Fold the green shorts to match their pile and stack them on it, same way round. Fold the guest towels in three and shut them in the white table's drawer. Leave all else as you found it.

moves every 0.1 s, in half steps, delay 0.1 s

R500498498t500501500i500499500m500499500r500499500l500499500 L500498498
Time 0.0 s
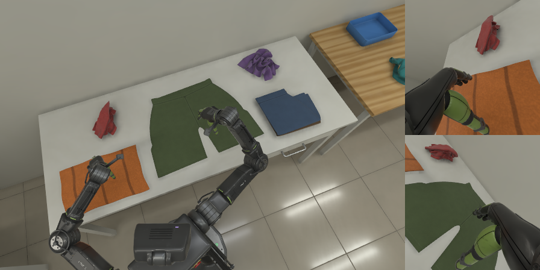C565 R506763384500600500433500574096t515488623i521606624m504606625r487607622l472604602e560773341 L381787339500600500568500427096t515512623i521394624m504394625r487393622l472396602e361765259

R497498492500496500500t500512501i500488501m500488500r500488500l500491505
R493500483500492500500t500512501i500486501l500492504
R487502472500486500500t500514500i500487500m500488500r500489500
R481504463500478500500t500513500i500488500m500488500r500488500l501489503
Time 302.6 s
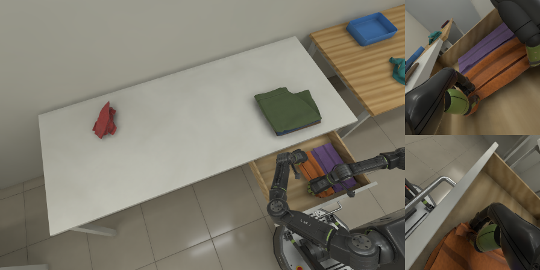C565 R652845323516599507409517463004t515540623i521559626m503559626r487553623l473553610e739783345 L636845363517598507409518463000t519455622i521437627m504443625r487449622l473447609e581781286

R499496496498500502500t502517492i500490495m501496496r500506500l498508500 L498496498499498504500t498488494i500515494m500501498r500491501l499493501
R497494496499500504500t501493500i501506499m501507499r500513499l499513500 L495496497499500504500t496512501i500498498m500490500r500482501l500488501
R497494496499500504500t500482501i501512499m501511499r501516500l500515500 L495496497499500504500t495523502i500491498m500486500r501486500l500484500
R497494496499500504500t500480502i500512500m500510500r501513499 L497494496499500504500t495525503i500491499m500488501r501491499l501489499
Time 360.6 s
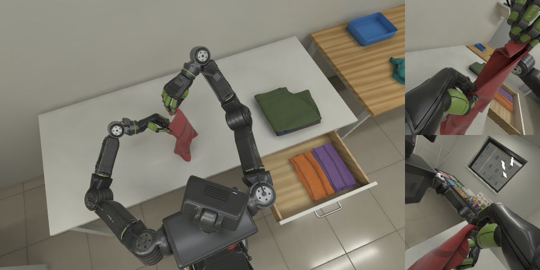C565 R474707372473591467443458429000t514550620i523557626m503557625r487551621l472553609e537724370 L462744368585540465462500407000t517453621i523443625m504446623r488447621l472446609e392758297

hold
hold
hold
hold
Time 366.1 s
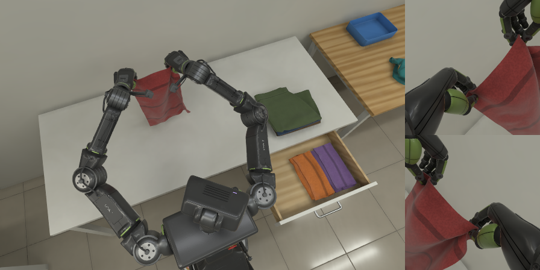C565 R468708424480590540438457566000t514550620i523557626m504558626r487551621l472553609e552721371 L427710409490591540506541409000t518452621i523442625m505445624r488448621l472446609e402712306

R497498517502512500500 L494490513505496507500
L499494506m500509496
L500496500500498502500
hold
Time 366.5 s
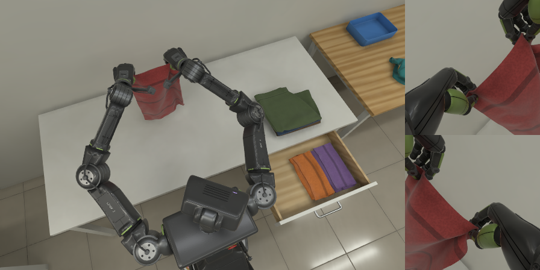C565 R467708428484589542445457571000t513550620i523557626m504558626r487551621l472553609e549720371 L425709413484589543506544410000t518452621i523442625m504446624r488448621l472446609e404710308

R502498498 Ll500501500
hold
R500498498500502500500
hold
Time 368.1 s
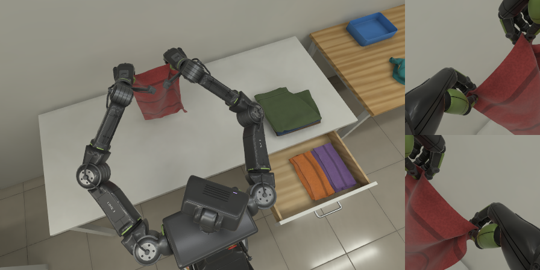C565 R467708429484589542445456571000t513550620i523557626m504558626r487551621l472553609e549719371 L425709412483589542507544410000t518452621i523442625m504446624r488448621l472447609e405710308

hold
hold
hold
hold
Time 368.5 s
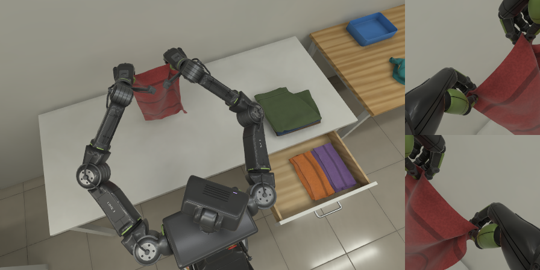C565 R467708429484589542445456571000t513550620i523557626m504558626r487551621l472553609e549719371 L425709412483589542507544410000t518452621i523442625m504446624r488448621l472447609e405710308

hold
hold
hold
hold
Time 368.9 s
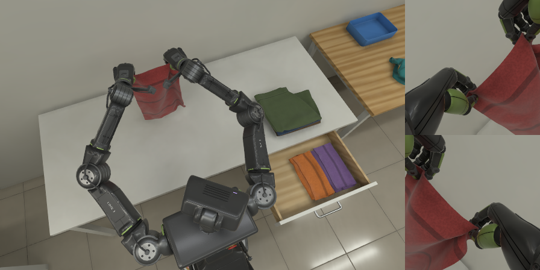C565 R467708429484589542445456571000t513550620i523557626m504558626r487551621l472553609e549719371 L425709412483589542507544410000t518452621i523442625m504446624r488448621l472447609e405710308

hold
hold
hold
hold
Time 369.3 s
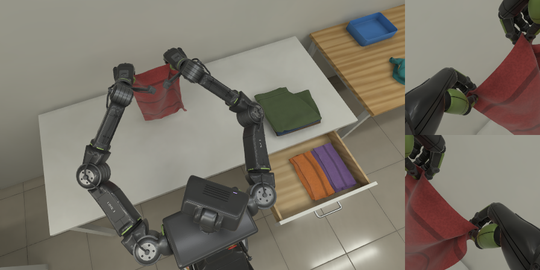C565 R467708429484589542445456571000t513550620i523557626m504558626r487551621l472553609e549719371 L425709412483589542507544410000t518452621i523442625m504446624r488448621l472447609e405710308

hold
hold
hold
hold
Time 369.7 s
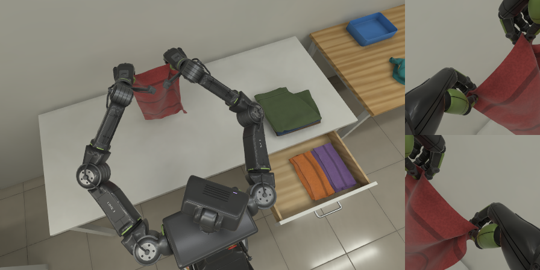C565 R467708429484589542445456571000t513550620i523557626m504558626r487551621l472553609e549719371 L425709412483589542507544410000t518452621i523442625m504446624r488448621l472447609e405710308

hold
hold
hold
hold
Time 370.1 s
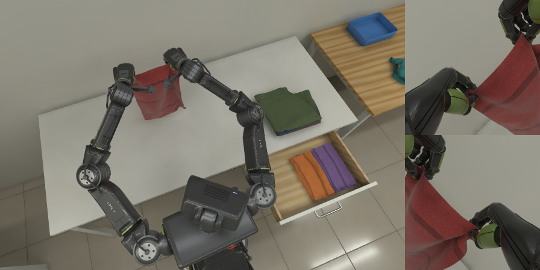C565 R467708429484589542445456571000t513550620i523557626m504558626r487551621l472553609e549719371 L425709412483589542507544410000t518452621i523442625m504446624r488448621l472447609e405710308

hold
hold
hold
hold
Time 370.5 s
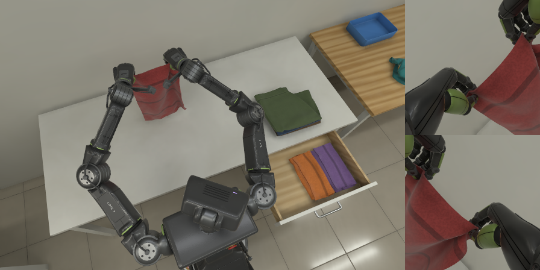C565 R467708429484589542445456571000t513550620i523557626m504558626r487551621l472553609e549719371 L425709412483589542507544410000t518452621i523442625m504446624r488448621l472447609e405710308

hold
hold
hold
hold
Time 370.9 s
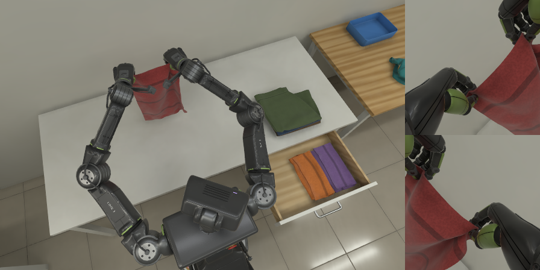C565 R467708429484589542445456571000t513550620i523557626m504558626r487551621l472553609e549719371 L425709412483589542507544410000t518452621i523442625m504446624r488448621l472447609e405710308

hold
hold
hold
hold
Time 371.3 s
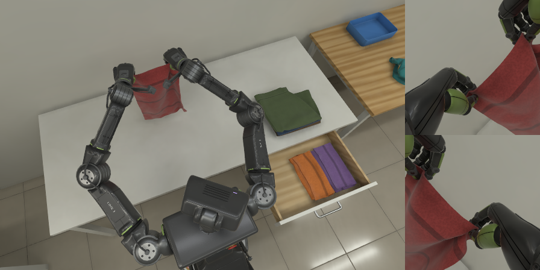C565 R467708429484589542445456571000t513550620i523557626m504558626r487551621l472553609e549719371 L425709412483589542507544410000t518452621i523442625m504446624r488448621l472447609e405710308

hold
hold
hold
hold
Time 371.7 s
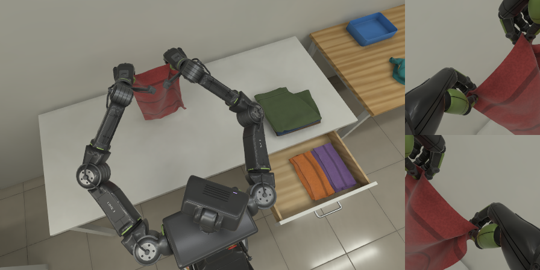C565 R467708429484589542445456571000t513550620i523557626m504558626r487551621l472553609e549719371 L425709412483589542507544410000t518452621i523442625m504446624r488448621l472447609e405710308

hold
hold
hold
hold
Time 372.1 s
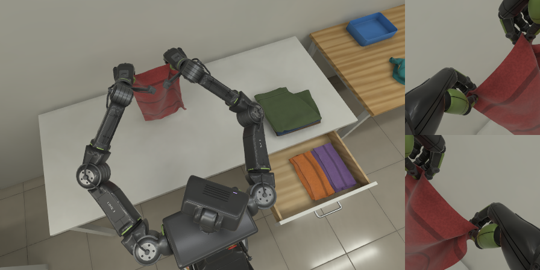C565 R467708429484589542445456571000t513550620i523557626m504558626r487551621l472553609e549719371 L425709412483589542507544410000t518452621i523442625m504446624r488448621l472447609e405710308

hold
hold
hold
hold
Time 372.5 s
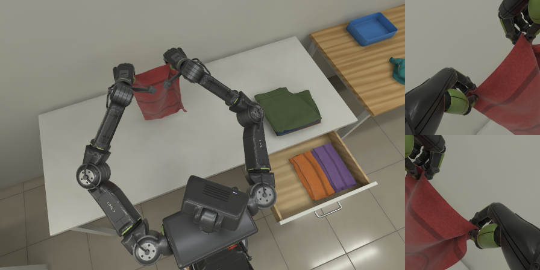C565 R467708429484589542445456571000t513550620i523557626m504558626r487551621l472553609e549719371 L425709412483589542507544410000t518452621i523442625m504446624r488448621l472447609e405710308

hold
hold
hold
hold
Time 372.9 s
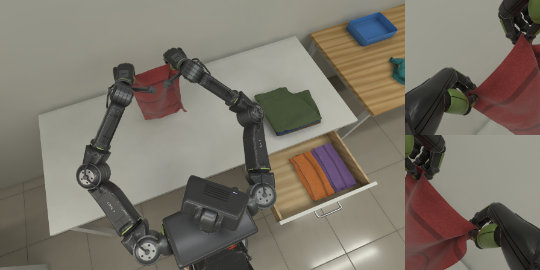C565 R467708429484589542445456571000t513550620i523557626m504558626r487551621l472553609e549719371 L425709412483589542507544410000t518452621i523442625m504446624r488448621l472447609e405710308

hold
hold
hold
hold
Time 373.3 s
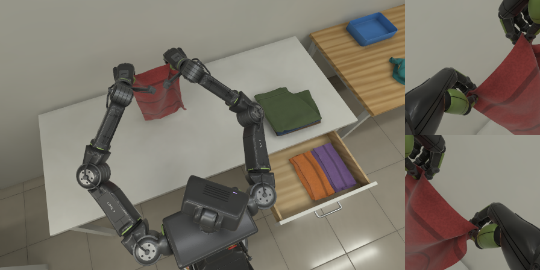C565 R467708429484589542445456571000t513550620i523557626m504558626r487551621l472553609e549719371 L425709412483589542507544410000t518452621i523442625m504446624r488448621l472447609e405710308

hold
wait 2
R499498504502500502500 L499498504502500500500
R494498513 L494498513
R490500524502500502500e486494499 L490500522502500502500
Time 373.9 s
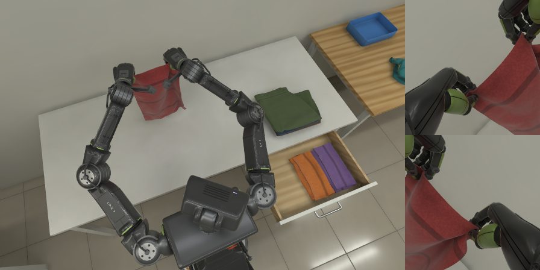C565 R467708429484589543445456571000t513550620i523557626m504558626r487551621l472553609e548720371 L425709413483589543507544411000t518452621i523442625m504446624r488448621l472447609e405710308

R487500531504500501500 L487500529504500501500
R486504535506500501500 L486504533506502501500
R486510535505502503500 L484508534
R487518531505502503500 L487518531504500501500
